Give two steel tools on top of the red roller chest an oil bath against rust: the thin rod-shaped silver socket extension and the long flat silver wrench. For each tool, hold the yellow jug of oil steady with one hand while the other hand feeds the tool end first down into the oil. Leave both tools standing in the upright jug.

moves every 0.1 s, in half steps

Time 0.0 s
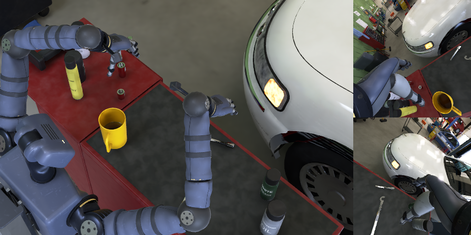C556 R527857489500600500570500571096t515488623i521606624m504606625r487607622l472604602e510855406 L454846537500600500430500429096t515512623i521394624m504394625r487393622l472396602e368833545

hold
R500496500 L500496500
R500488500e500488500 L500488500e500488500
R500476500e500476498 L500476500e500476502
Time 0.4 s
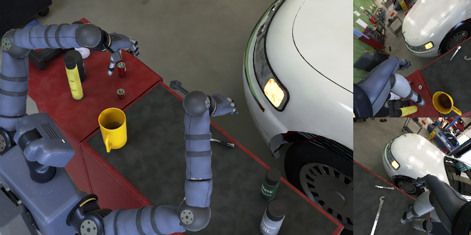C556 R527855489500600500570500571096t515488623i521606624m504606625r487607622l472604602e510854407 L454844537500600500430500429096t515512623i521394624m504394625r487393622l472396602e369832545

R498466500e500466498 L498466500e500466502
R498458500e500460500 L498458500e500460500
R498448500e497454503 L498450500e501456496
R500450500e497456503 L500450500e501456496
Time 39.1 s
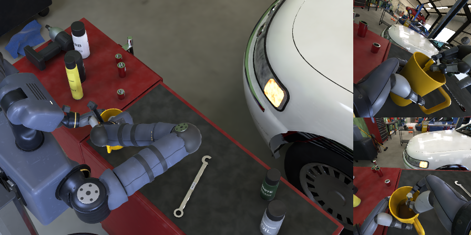C556 R444913525471582550586499550010t515530624i515564626m506545563r490543556l478542551e505845463 L440932527580530448445501417095t515511623i520397625m504404626r487404623l473407608e331877565

R500500500t500495500m500499507r500498506l501498505
Ri500503500m500499504r500499504l500499503
Rm500499507r500497504l501498505
Rm500501504r500498504l500499504
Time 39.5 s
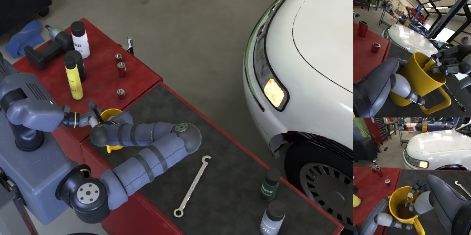C556 R444913525471582550586499550017t515525624i515569626m506544568r490541561l478540555e505845463 L440932527580530448445501417095t515511623i520397625m504404626r487404623l473407608e331877565

R503492495
R507478487m500500502
R511462480m500500502r500501501l501500501
R515448473r500501501
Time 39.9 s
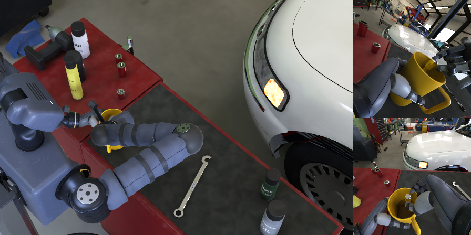C556 R445910524471582550586499550017t515525624i515569626m506544572r490539565l478539559e507842460 L440932527580530448445501417095t515511623i520397625m504404626r487404623l473407608e331877565

R518442469m500500502r500501501
R518442469m500499501
R514454475
R511468482 Lt499481504r500503500
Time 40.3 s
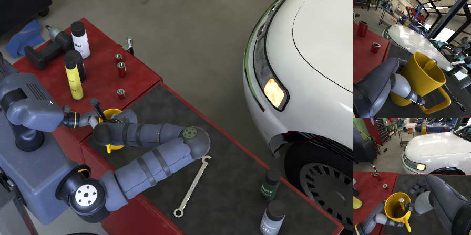C556 R449897516471581550586499550017t515525624i515569626m507544574r490540566l479539559e511833452 L440932527580530448445501417095t515511623i520397625m504404626r487404623l473407608e331877565

R506482491
hold
hold
R500500500
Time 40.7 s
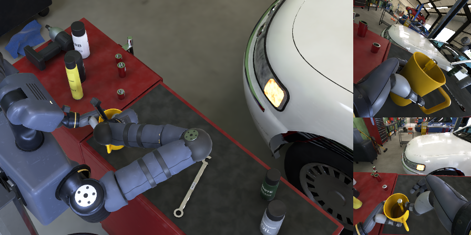C556 R450894515471582550586499550016t515525624i515569626m507544574r490540566l479539559e511831449 L440932527580530448445501417096t514512623i520397625m504404626r487404623l473407608e331877565

Rt500498500i500503500
Rt500489502i499513502
Rt500476502i499526501
Rt500470500i500531498
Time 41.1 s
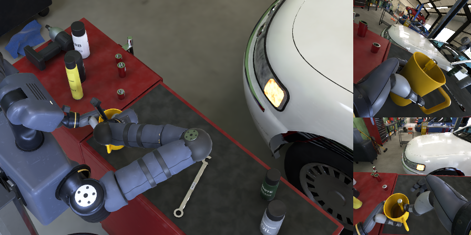C556 R450894515471582550586499550034t515514626i515582628m507544574r490540566l479539559e511831449 L440932527580530448445501417096t514512623i520397625m504404626r487404623l473407608e331877565

Rt500473497i501524496
hold
hold
hold
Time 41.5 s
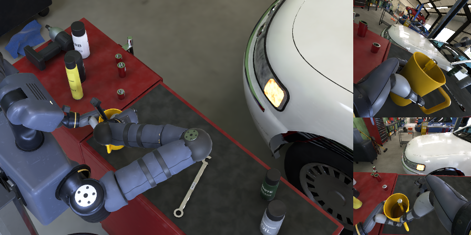C556 R450894515471582550586499550071t515488623i515604624m506544574r490540566l479539559e511831449 L440932527580530448445501417096t514512623i520397625m504404626r487404623l473407608e331877565

Lt501481504
hold
hold
hold
R502500499500502502500t500502501i500499500
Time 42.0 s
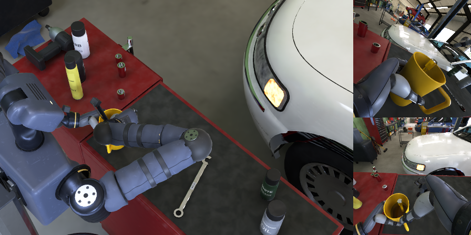C556 R450894515471582550586499550072t515488623i515605624m506544574r490540566l479539559e511831449 L440932527580530448445501417094t515510624i520398625m504404626r487404623l473407608e331877565

R512506495498510508500t500515501i500491501
R523514491497522514500t500517499i499488501
R536520486493534521500i499489500e513518481
R544524482490540524500t500509493i500490492e514520475
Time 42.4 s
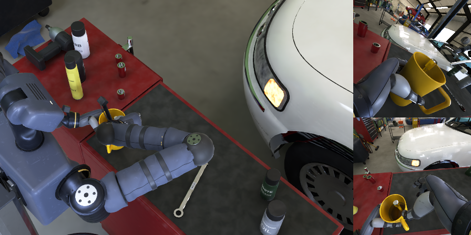C556 R454897513471580552593510536049t515504623i515592626m506544574r490540566l479539559e513834447 L440932527580530448445501417094t515510624i520398625m504404626r487404623l473407608e331877565

R548526481491542527500t501511487i501489486e516526467
R548528481491544527500t501510485i501489483
R548526481490546526500t501511489i501490489
R544526480491546527500t500504495i501491495
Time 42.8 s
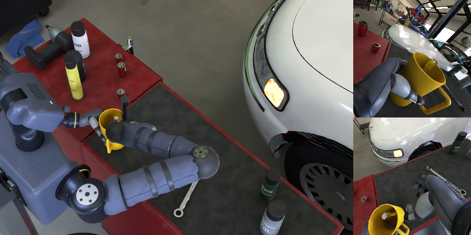C556 R465903509473578556595531502029t516516608i516577609m506544574r490540566l479539559e517840439 L440932527580530448445501417094t515510624i520398625m504404626r487404623l473407608e331877565

R542524479491544527500t500503498i500497499
R541524477491544527500t500501499i500499499
R539522476494546525500t501507498i501495498m500500499r500500499l500500499
R537520476494546523500t500502500i500499500m500500501r500500501l500500501
